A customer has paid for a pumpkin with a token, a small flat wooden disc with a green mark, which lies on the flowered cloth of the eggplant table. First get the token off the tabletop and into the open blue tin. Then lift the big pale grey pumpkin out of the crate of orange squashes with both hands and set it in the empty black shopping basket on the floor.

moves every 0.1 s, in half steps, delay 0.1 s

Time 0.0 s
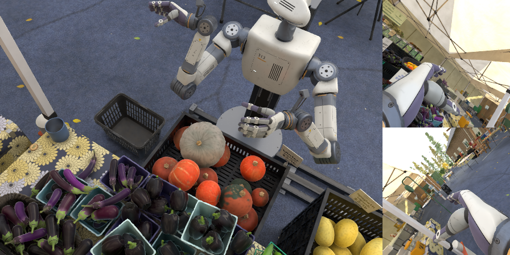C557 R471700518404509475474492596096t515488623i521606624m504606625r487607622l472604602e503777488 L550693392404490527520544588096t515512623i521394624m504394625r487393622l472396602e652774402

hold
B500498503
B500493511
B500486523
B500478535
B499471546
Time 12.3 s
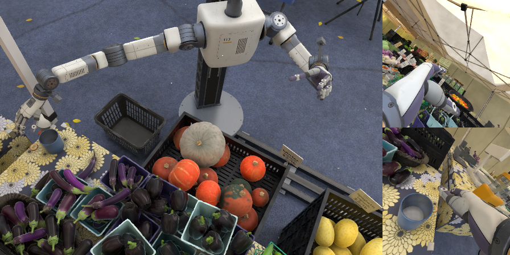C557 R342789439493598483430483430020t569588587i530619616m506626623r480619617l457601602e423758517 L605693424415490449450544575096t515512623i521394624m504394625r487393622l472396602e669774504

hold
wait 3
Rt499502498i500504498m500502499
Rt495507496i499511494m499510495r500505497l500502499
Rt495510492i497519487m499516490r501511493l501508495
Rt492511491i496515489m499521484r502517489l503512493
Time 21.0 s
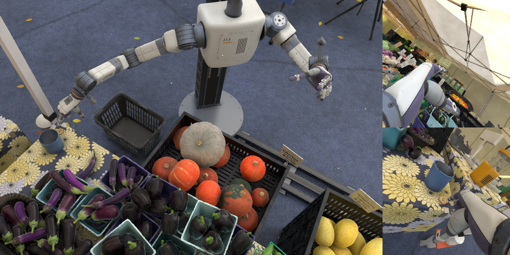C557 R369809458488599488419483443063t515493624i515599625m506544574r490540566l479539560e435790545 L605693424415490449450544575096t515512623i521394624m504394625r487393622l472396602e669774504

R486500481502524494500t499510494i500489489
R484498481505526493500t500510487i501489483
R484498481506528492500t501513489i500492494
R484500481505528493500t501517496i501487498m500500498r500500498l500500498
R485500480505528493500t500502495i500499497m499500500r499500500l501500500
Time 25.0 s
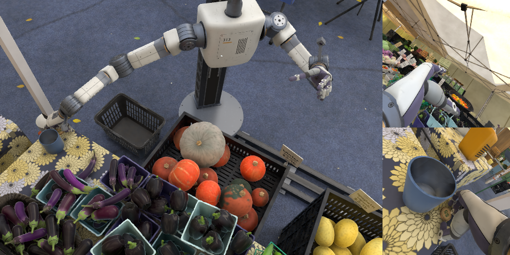C557 R358816446500600500400500499028t516517607i516576608m506544574r490540566l478539560e428775517 L605693424415490449450544575096t515512623i521394624m504394625r487393622l472396602e669774504

Rt501504500i501495500
Ri501495500
Ri500495500
Rt500498500i499500500
Rt499500499i500498499m500500498r500500499l501500499
Rt499502499i500498499m500500497r500500497l501500497
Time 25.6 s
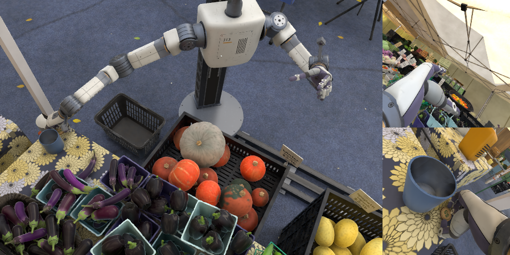C557 R358816446500600500400500499022t517520607i517570607m506544574r490540566l478539560e428775517 L605693424415490449450544575096t515512623i521394624m504394625r487393622l472396602e669774504

R500504500t500504499i501496499m500500497
Rm500500497r500500497
Rt501503500m500500497r500500497l501500497
Rm500500497
Rm500500497r500500497
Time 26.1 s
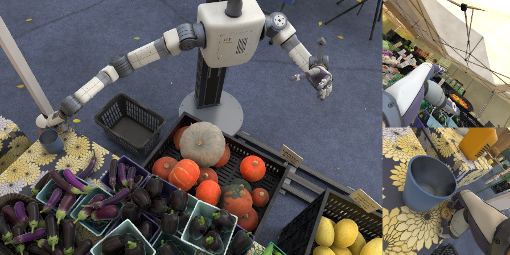C557 R358816446500600500400500499020t516522606i517570607m506544570r490540562l479539556e428775517 L605693424415490449450544575096t515512623i521394624m504394625r487393622l472396602e669774504

Rm500500497r500501497l500501498
R500504500
Rm500501497
hold
Rr499501499l500501499
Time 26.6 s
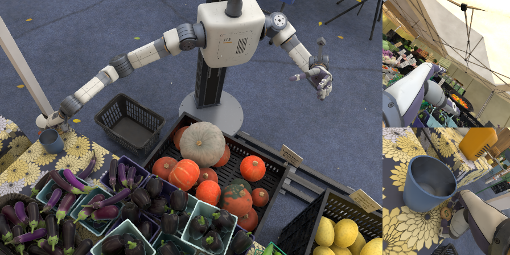C557 R358816446500600499400500499020t517522607i517570607m506544565r490541559l479540553e428775517 L605693424415490449450544575096t515512623i521394624m504394625r487393622l472396602e669774504

R500502500
R500496500
R500490500
R500474500t500503499i500495500r500501499
R501454498
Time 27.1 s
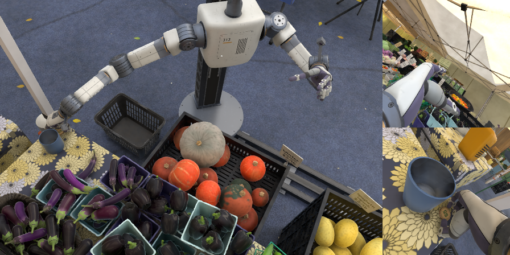C557 R358814446500600500400500499020t517522607i517569607m506545564r490542558l478541552e427775517 L605693424415490449450544575096t515512623i521394624m504394625r487393622l472396602e669774504

R501434498
R501420498t500504499
R501416496t500502499i501497499m500499502r500500501l500500501
R501414491r500500502
R500430471499500502500m500499503r500499502l500499502
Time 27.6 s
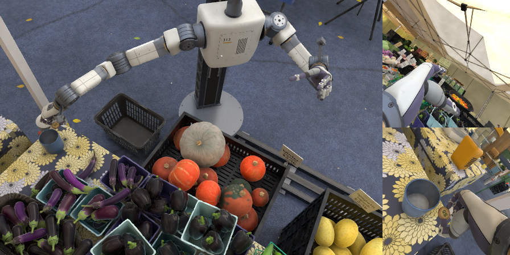C557 R358795445500600500400500499019t517523607i517569608m506544566r490542558l478541553e425767515 L605693424415490449450544575096t515512623i521394624m504394625r487393622l472396602e669774504

R497452447499498504500r500499502e487416469
R494480442e490402472
R493492454498500503500e491396477
R492502465
R492504470498502503500t499502499i500496498
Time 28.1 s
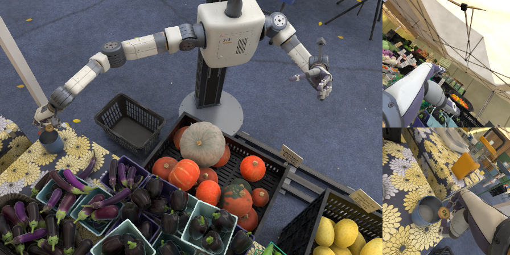C557 R357789434498600499400497498019t517523607i517570608m506544567r490541560l478540554e423743509 L605693424415490449450544575096t515512623i521394624m504394625r487393622l472396602e669774504

R492506470498502503500t499503499i500495498
R497522469m500501499r500501499l501501499
R498530474t500503499m500501498r500501498
R497522486t500502499i501496499r500501499
R499508494m500500501
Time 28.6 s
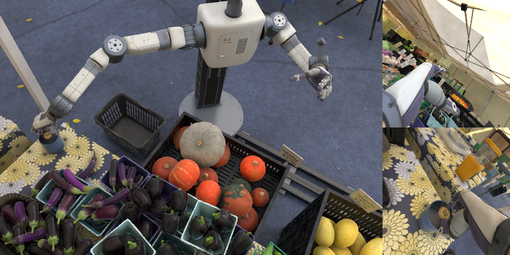C557 R356793427496600498400496499019t517523607i517569608m506545566r490542559l479541553e428732498 L605693423415490449450543575096t515512623i521394624m504394625r487393622l472396602e669774504

R500500500499500502500r500500501l500499501
hold
Ri500496498
hold
Rt500501499i500498499
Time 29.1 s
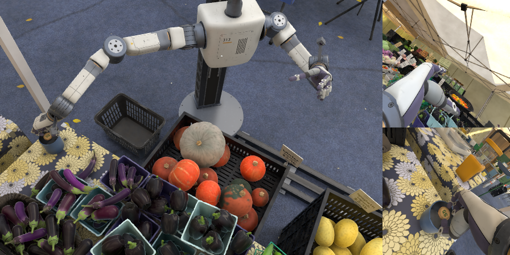C557 R356793427495600498400495499019t517523607i517569608m506544567r490542560l478540554e428732498 L605693424415490449450544575096t515512623i521394624m504394625r487393622l472396602e669774504

R502498501t500499500i500501500
Rt500497500i500503500
Rt499495500i500505500
Rt499495500i499507500m500500502r500500502l500500502
Rm500499504r500498503
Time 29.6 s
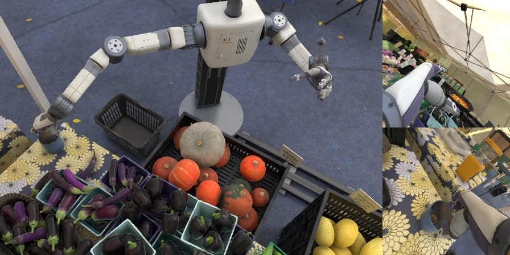C557 R356793428495600497400495499025t516519607i517573608m506544567r490542560l478540554e428732499 L605693424415490449450544575096t515512623i521394624m504394625r487393622l472396602e669774504

Rt500499500m500499505r500499504
Ri500500499m500500504r500498503l500500502
Rm500500503r500500502
Rr500500502
Rl501500501
hold
Rr500500501l500500501
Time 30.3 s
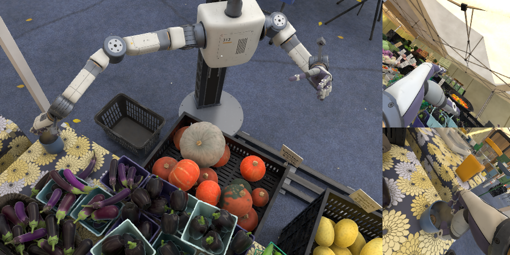C557 R356793428495600498400495499028t516517607i516576607m506543574r490540566l478540558e428732499 L605693424415490449450544575096t515512623i521394624m504394625r487393622l472396602e669774504

Lt501500500i500499500
Rl500499501 Lt518488503i502490496m500494499r500499500
Lt546459497i506480489m500482496r498489496l498497498
Lt555427479i510467477m501465487r495477489l491491493
Lt537418465i511470475m502459477r492470482l486484486
Lt512439468r492475482l485484484
Lt497467480i504490489m501486487r495484485l487488485
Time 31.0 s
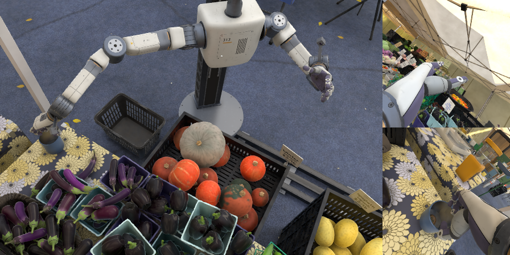C557 R356793428495600498400495499028t516517607i516576607m506543574r490540566l478539559e428732499 L605693424415490449450544575062t575436601i532363604m505353609r481366608l462385594e669774504

Lt495486491i501494493m500494493r497490488l491494491
Lt496494496i501495493l495497495
R502498501 L502500501i499504504m500510511r501507508l499504503
R511490502497498498500 L505504503502498501500i499509509m500513513r502514515l502508508
R519484504495496497500e481520542 L507506507503498502500i499507507m500512512l502508508
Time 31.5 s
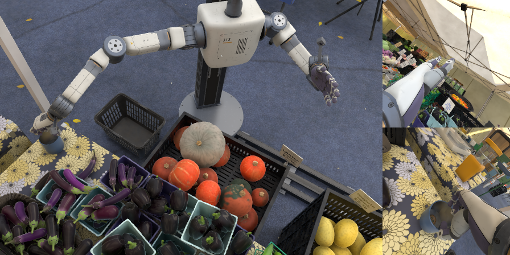C557 R356793428495600498400495499028t516517607i516576607m506543574r490540566l478539559e428732499 L605693424415490449450544575046t569413587i534358598m506345601r477354596l451378585e669774504

R524480504494494498500e476538549 L508508510504498501500i499506504r500506505l501505505
R525482503494494498500e479566544 L509506508504498501500t500499500i501493493l500501501
R530484499494494498500e491612535 L508506506504498501500t498498499i501495495m500505504r500504503l501503503
R537484496492494497500e500620517 L507506505503498502500t496497499i500499498m500509507r501509506l502505504
R536484501491494496500e506596512 L505506506503498502500t498498499i499505504m500512508r502512508l502507505
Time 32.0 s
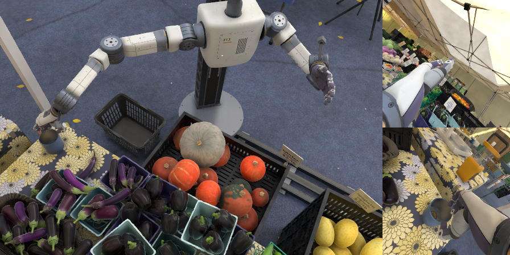C557 R363788428498600492400497494028t516517607i516576607m506543574r490540566l478539559e424752509 L608695426416491447448540576034t568411586i533365606m506360614r479369610l454387594e670776506

R535482505492496497500e508566513 L507506507503498502500t496497499i500503502m500511507r502511507l502506504
R534482507492496497500e508550510 L509506508504498501500t503502501i501497497m500494496r499493495l499497498
R548484504488492496500e509554516 L509508508504496501500i501495495
R577492504483486493500 L514514512506494502500
R604494508478482490500 L519518518509494504500
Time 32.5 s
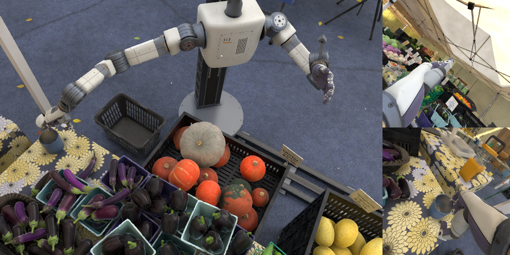C557 R372784428501599484401499490028t516517607i516576607m506543574r490540566l478539559e425764512 L609696427417492445446537576029t568411587i532371611m506362617r479371612l454390596e671777508

R615490506479482488500 L526518523512494504500
R616486500483482486500 L526520523512494504500m500500499
R617482493490482483500e512526504 L526522523512492504500
R617478488496482481500e505506493 L526524523514492505500
R616476487499482480500e501494484 L526522525514492505500
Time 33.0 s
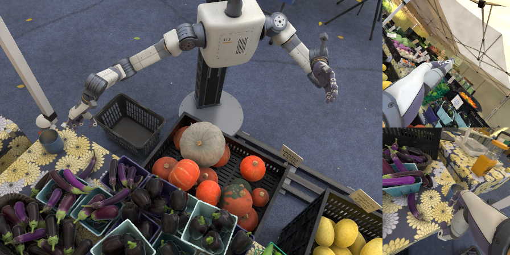C557 R403780428516594469404507473028t516517607i516576607m506543574r490540566l478539559e431781517 L616702433421495439440527575032t569412587i532370610m506360614r479368609l454388595e675779515

R617472486502484480500 L528522526514492505500
R614472486502484480500e494478477 L529524525514492505500
R617472486502484480500e487464484 L531526526514492505500
R617472486502482480500e487460484 L530526528515490506500
R617472488502484480500e491462477 L530524528515490506500
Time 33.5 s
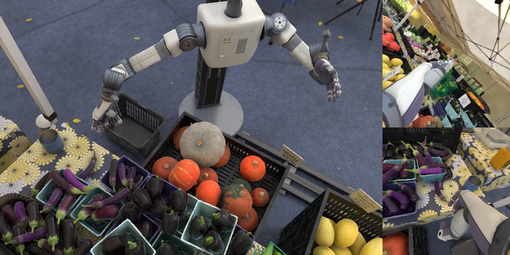C557 R433773425534590473411522461028t516517607i516576607m506543574r490540566l478539559e429775512 L623709439426499433433515573032t569412587i532370610m506360614r479368609l454388595e680780522

R618476491502484480500 L530526528515490506500
R617480493504486481500 L530526528515492506500
R616480497502486482500 L531526529515492506500
R618482501502486482500 L531526529517492504500
R619482504501488484500 L532526527517490504500
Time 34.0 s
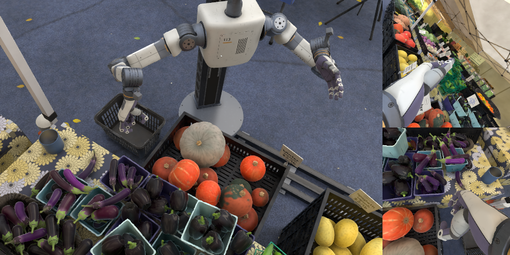C557 R460768424549585479420535452028t516517607i516576607m506543574r490540566l478539559e428769507 L630715445431504428428503569032t569412587i532370610m506360614r479368609l454388595e683780530

R618486506501490484500 L532526527515490506500
R618488508503490485500 L531528529515490506500
R619490511503490485500 L533528530515490506500e520490545
R617492513502490487500 L534526528517490504500
R618494516502490487500 L532526527517492504500
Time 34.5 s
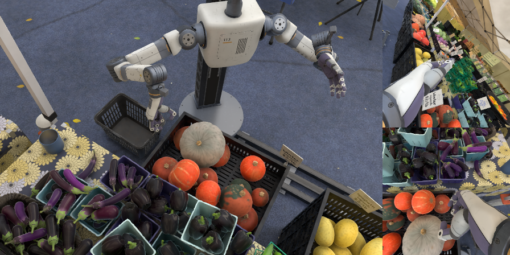C557 R490764426561578485429545445028t516517607i516576607m506543574r490540566l478539559e430762497 L639722453438511423422490562032t569412587i532370610m506360614r479368609l454388595e688779540

R618494518502492489500 L530526528515492506500
R619496521502492489500 L531528529515490506500
R619498524501492491500 L531526529515490506500
R618500526501492491500 L532526527515490506500
R616500526501494491500 L531524526515492506500
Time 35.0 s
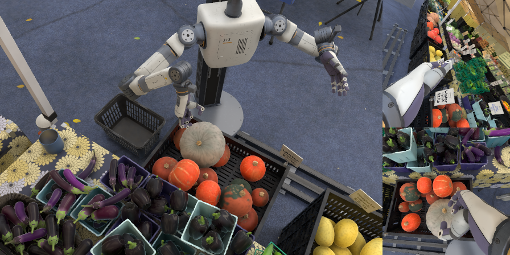C557 R523762432569572491438552441028t516517607i516576607m506543574r490540566l478539559e451770474 L648729460444520420418477552032t569412587i532370610m506360614r479368609l454388595e691777552

R614500528501494491500 L531524526515492506500
R616500529500494493500e586504445 L531524526514490505500
R616500529500494493500e586498450 L531526526514490505500
R616500529500494493500e589496455 L529524525514492505500
R617500527501494491500e595500461 L529524525514492505500
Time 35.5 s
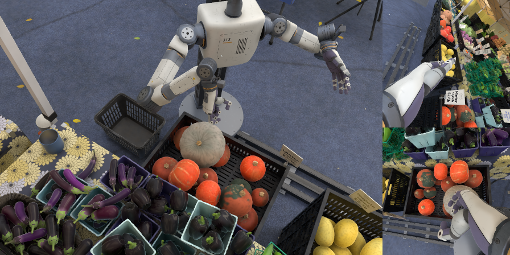C557 R552762440574567495445556438028t516517607i516576607m506543574r490540566l478539559e473771460 L656736467449528418415467541032t569412587i532370610m506360614r479368609l454388595e691779559

R617500527501494491500 L527522524514492505500
R616502529501494491500 L526522523514492505500
R614500528500494493500 L524520521514492505500
R616500529500494493500e592486483 L524520521512492504500
R616500529500494493500e571462481 L524518521512494504500
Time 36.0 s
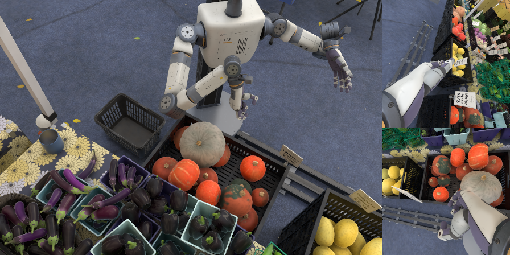C557 R582762447578562499452560436028t516517607i516576607m506543574r490540566l478539559e499770454 L663742473454535419414459531032t569412587i532370610m506360614r479368609l454388595e690780563

R612500528500494493500e566458485 L522518520512494504500
R608500526500494493500e562452487 L522518518511494502500
R599500525500494493500e551446489 L520518516509494504500
R580500518502496494500e541452494 L519516515509494504500e500500517
R554500513501498496500e533474498 L514512512508496503500e502492518
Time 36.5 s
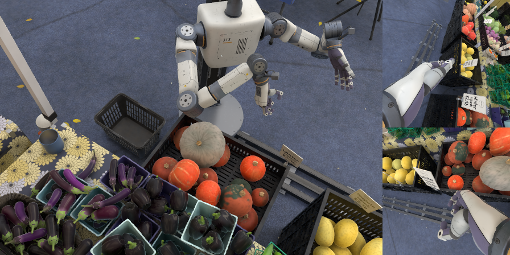C557 R610762454581558503459562433028t516517607i516576607m506543574r490540566l478539559e514758451 L668747478457541420414453522032t569412587i532370610m506360614r479368609l454388595e690782566

R525500505 L507506507e503494514
Le501498506
R498500499
hold
hold
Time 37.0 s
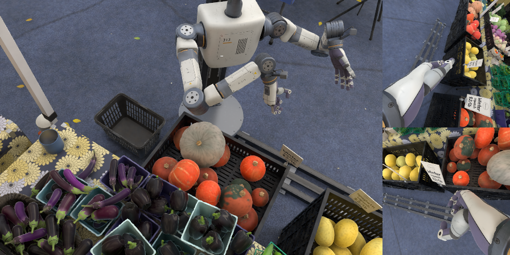C557 R615762455582557504460563433028t516517607i516576607m506543574r490540566l478539559e516757451 L670748479458543420414452520032t569412587i532370610m506360614r479368609l454388595e690781568

Rt508504502i500506503m500500504
Rt530518505i502529508m499504524r500498511l501499504
Rt547537498i506550502m498541550r497519544l498505526
Rt545554484i512556488m499594535r491567552l487536545
Rt525555474i516540480m501607499r487607515l477574529
Rt507538479i511519484m502575473r490590485l476577501
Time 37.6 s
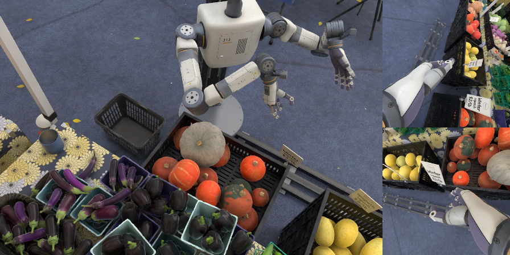C557 R615762455582557504460563433045t569559603i524633607m504606627r485577620l478556598e516757451 L670748479458543420414452520032t569412587i532370610m506360614r479368609l454388595e690781568

Rt499517490i507508490m501526480l479550478
Rt498507495m500508491r499512487
Rt498502500l497506491
Rt498501500
B500500496
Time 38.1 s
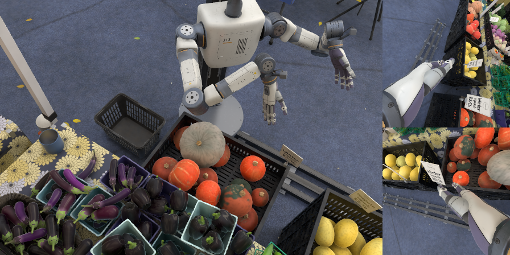C557 R615762455582557504460563433049t570587587i534646593m506657598r477648594l452621586e516757451 L670748479458543420414452520032t569412587i532370610m506360614r479368609l454388595e690781568

B500500489
B500500479
B500500469
B500500459
B500500451
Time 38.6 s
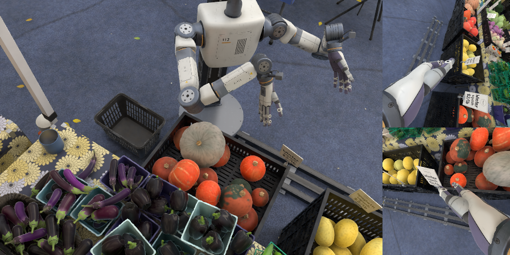C557 R609762452582557499456563436049t568587587i534646593m506657598r477648594l451622585e510757453 L665748473453543423416452525032t569412587i532369610m506360614r479368609l454388595e690781561

B500500443
B500500436
B500500429
B500500423
B500500420
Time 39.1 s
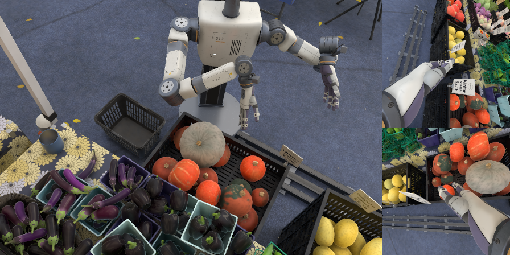C557 R581762443580557480442563448049t568587587i534646593m506657598r477648594l451622585e482757469 L640748449436543436424452544033t569412587i532369610m506360614r479368609l454388595e684781525

B500500418
B500500415
B500500415
B500500414
B500500416
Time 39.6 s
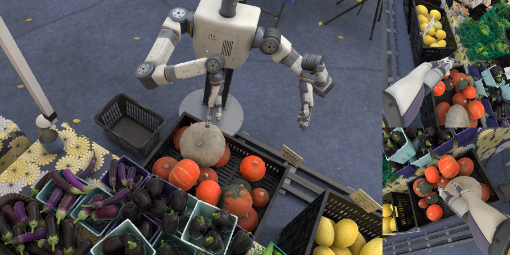C557 R547762440572557459430563465049t568587587i534646593m506657598r477648594l451622585e461757489 L606748431422543455438452563033t569412587i532369610m506360614r479368609l454388595e671781496

B500500418
B500500423
B500500429
B500500434
B500500441
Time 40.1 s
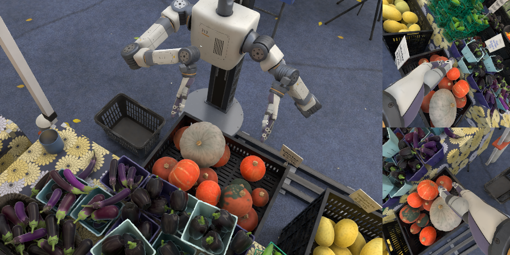C557 R510762449556557439423563488049t568587587i534646593m506657598r477648594l451622585e442757524 L563748422412543481460452578033t569412587i532369610m506360614r479368609l454388595e642781462

B500500449
B500500457
B500500466
B500500477
B500500487
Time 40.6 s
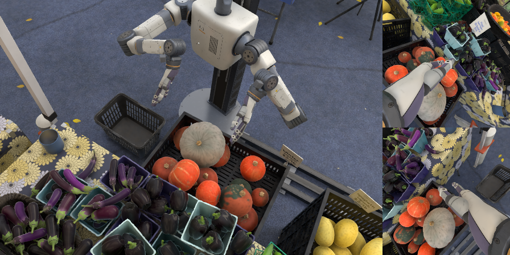C557 R492762457546557431422563500049t568587587i534646593m506657598r477648594l451622585e437757540 L540748422410543496473452584033t569412587i532369610m506360614r479368609l454388595e627781450

hold
hold
hold
hold
hold
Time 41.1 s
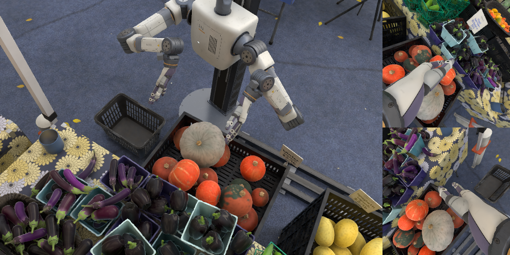C557 R490762458545557431422563501049t568587587i534646593m506657598r477648594l451622585e437757541 L538748422410543497474452584033t569412587i532369609m506360614r479368609l454388595e626781450

R512508494501500498500i499490511m500490511r501491510l501495505 L503516502505500496500
R523518487504498498500i499488513m500488513r501488512l502493507 L509534504512498494500e515502513
R539530478507498497500i498487513r501490511 L514554507520496489500e528500519
R547538474507498497500i499494506m500494505r501494505l501495504 L519566511525496485500e536494525
R555542473508498496500t500501500i500499501m500507492r500498502l498505494 L521576512527496482500e535496527
R556544471508496496500t499502499i500496503m500505495r501496503l499504496 L522580510529496483500e534492528
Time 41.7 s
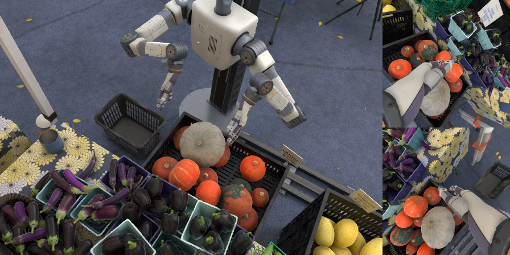C557 R497768455546558433423564503035t568587587i532633607m506641615r478636606l454612595e442759536 L541758424413549501469445577033t569412587i532369609m506360614r479368609l454388595e630781453

R554542471508496496500t497503499i499492506m500501499r501491506l500502498 L519578511529496483500e536492525
R550538474506498495500t498501499i498489508m500494504r502488508l501497502e531500473 L518570510525496485500e521496519
R539530478505498496500t498501499i498489507m500495503r502487508e516482480 L514554507519498486500e513500514
R527522485504498498500t497502499i499490505m500498500r502487508l500500499e507472486 L511540505514498490500e513494509
R515512493t503498501i501509494m500508493r499509494l499504496e502480494 L506522502e511490505
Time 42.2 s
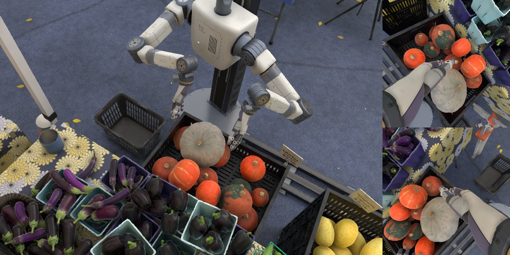C557 R511778447551561439426567505023t566590586i531621616m506635620r481622616l455608598e450758528 L546777427420560511458433562033t569412587i532369609m506360614r479368609l454388595e637780460

Ri502512492r498513492 L502508501
hold
Rl499504496 Li500498498
hold
Rl499504496
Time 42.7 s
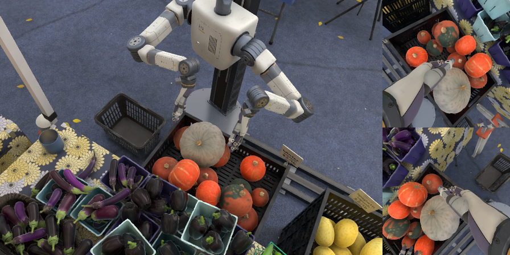C557 R512779447551561439426567505033t569588587i532631608m506640616r479632609l454610597e450757528 L547779427421560511457433560033t569412587i532369609m506360614r479368609l454388595e638780460

hold
hold
hold
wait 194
R499522494504500498500e496494502 L495522497504500498500
R501546488505500496500e496492502 L489546495507500497500
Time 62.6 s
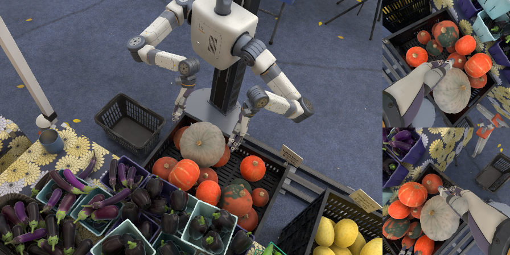C557 R512780447551561440426567505033t569588587i532631608m506640616r479632609l454611596e450757528 L547780427421561512457433560033t569412587i532368609m506360614r479368609l454388595e638780460

R500568483507502493500e497490501 L484568491509502497500
R499576480507502493500e498488499 L481578492511502495500
R499580480509500494500e504506498 L481582492511502495500
R501578481509500494500e512528496 L480578494509500497500
R507570483507500493500e514536497 L480570498508500498500
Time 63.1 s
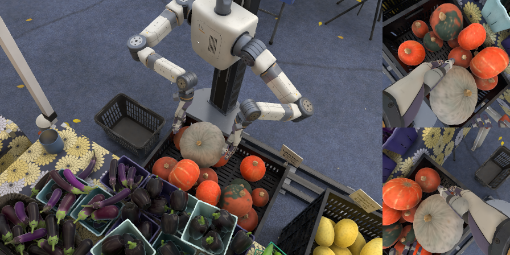C557 R512797443554562443430571510033t569588587i532631608m506640616r479632609l454611596e450756528 L542797426424562518456429555033t569412587i532368609m506360614r479368609l454388595e638781461

R510560482502498494500 L480560501506502502500
R512548486499498494500 L482548505
R511538491 L485536504503502502500
R508520496498500499500 L491520503
hold
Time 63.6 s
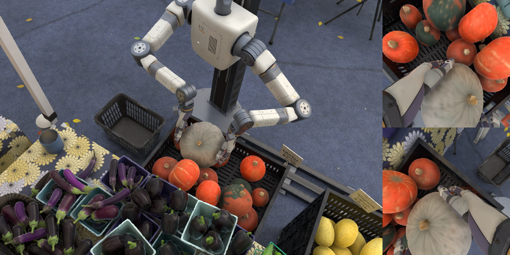C557 R515810439557560444433574511033t569588587i532631608m506640616r479632609l454611596e453764527 L538810426423560522457426552033t569412587i532368609m506360614r479368609l454388595e637785462

R501500498
hold
hold
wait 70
R505500496 L497500501
R512500494 L493500503
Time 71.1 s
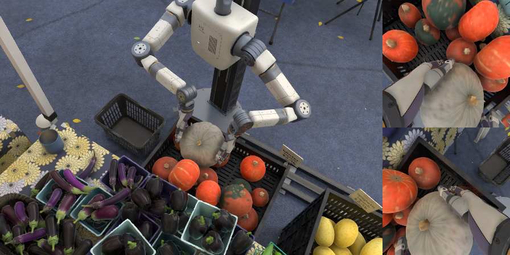C557 R515811439557560444433574510033t569588587i532631608m506640616r479632609l454611596e454765527 L538810426423560522457426552033t569412587i532368609m506360614r479368609l454388595e637785462

R516500491 L489500505
R516500491 L488500506
R518498491m500502497 L487500508i500500499
R521498490m500501498 L487500508i500501500
R522500489m500499499 L484500509i500503501
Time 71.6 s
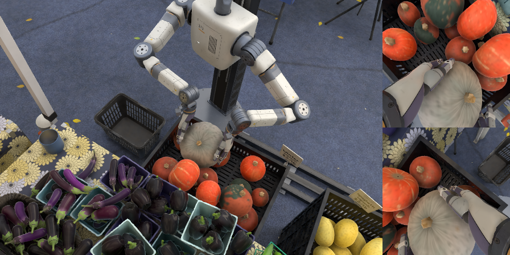C557 R517811437556561444432573512037t569588587i532633607m505647610r479633609l454611596e457765525 L535810427423561521456427552036t569412587i532363604m506360614r479368609l454388595e635785461

R524500490i500498502m500497500 L483500510i501505502
R525498488i500497503m501496501 L483500510i501507504
R525500488i500496504r501498502l499501499 L485502511
R525498488i499493505m501495502l499501498 L485500511i501509505m500504504
R525498488i499491507m500496504r502494505l499500498 L483500510i500510507m500506506r501502502
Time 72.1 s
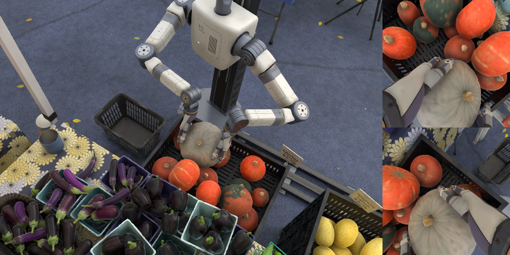C557 R519811437555562445431572512038t569588587i533637604m506643610r477637605l453614593e459764523 L534811428424562521455428553038t569412587i533363602m506355610r478366608l454388595e634785459

R530498489i499490508m500495505r503492506l500500498 L482498512i500511508m500507507
R531494490i499489508m500495505r503492507l500499498 L483496518i500511509m500510509r501503503
R535490492i499488509m500494506r504492507l500500498 L484492520i500512510m500512511
R537484496i498487510r503492507l500500497 L486488524i499513511m500514512r501504504
R539478503i498485511m499491508r504490508l500498501 L486482527i499515513m500516513r501505504
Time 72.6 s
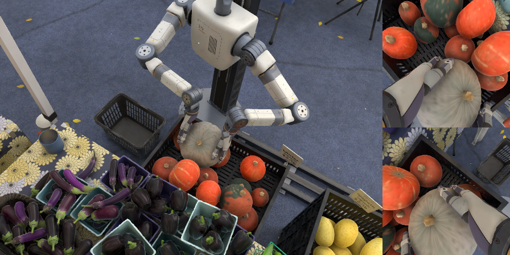C557 R519811437554563445431571513039t569588587i533636604m506646609r477636606l453614591e459764523 L534810429425562520454428552040t569412587i534363602m505352608r479365608l454388595e634785459

R541472504i497484512m499489510r504489508l501497503 L487476530i498517514m500518514r501505504
R542472500i497483512m499488511r505489509l501497504 L485478526i498519514m501518514r501506505
Ri497482513m500487511r505489509 Li498520515m501517513
Ri497482513m500485512r506490508 Li497521515m501518513r502506505
Ri497481513m500483513r506489508 Li497522515
